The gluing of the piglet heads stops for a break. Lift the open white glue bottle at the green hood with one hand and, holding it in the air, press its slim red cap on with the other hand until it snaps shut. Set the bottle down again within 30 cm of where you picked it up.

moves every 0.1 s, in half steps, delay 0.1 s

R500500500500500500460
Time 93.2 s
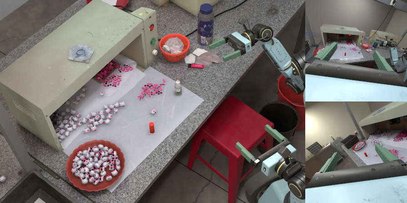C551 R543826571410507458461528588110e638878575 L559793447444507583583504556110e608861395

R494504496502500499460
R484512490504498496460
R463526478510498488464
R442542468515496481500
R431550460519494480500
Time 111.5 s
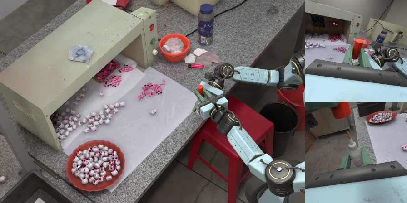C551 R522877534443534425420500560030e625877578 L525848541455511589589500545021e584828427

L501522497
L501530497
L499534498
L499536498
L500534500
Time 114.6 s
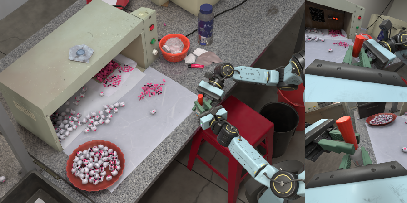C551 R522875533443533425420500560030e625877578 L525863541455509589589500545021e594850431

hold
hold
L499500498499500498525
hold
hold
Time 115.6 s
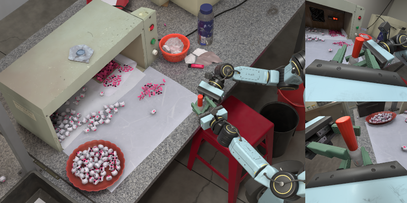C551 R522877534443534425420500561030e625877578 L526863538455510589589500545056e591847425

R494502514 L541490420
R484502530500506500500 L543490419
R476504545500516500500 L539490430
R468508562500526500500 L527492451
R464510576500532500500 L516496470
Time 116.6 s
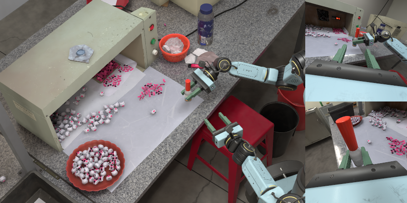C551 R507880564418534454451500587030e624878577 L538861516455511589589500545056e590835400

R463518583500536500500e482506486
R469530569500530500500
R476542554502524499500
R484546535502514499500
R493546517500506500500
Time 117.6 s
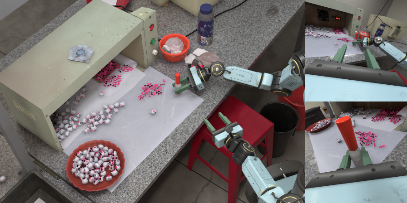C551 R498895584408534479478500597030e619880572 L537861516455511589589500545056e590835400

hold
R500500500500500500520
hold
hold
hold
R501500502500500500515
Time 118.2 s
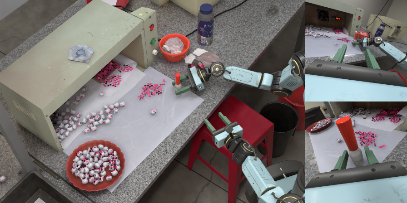C551 R498895584408534479478500597050e619880572 L538861516455511589589500545056e590835400

R508496503
R520490504
R539480507
R557470512
R565460515
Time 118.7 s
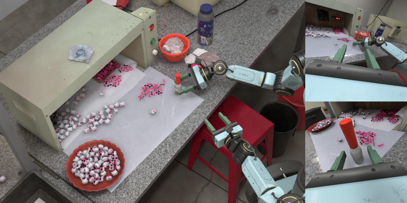C551 R504891585408534479478500598065e627879574 L537861516455511589589500545056e590835400

R565456515e557492508
R557456512e547492506
R547460510
R530470507
R518482505
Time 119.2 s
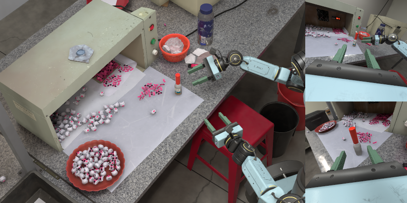C551 R520880589408535479478500598065e639877576 L538861516455511589589500545056e590835400

R507490501
hold
hold
R500500500
hold
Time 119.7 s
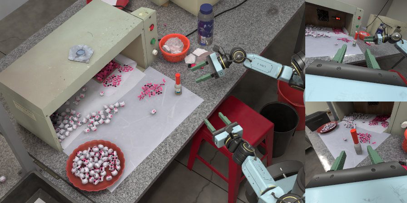C551 R521879589408534479478500598065e640876576 L538861516455511589589500545056e590835400

hold
hold
hold
hold
hold
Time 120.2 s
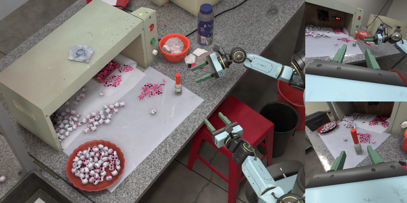C551 R521878589408534479478500598065e640876576 L537861516455511589589500545056e590835400

done
